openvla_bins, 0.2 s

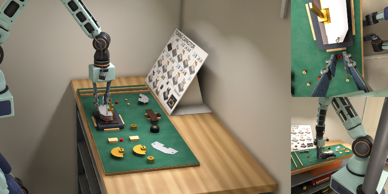R -182 40 2024, -3 92 38, -93 12 -36, 23. Base. Camera 851, 3 -92 -38

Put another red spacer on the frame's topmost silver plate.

128 128 128 129 129 129 18 128 128 128
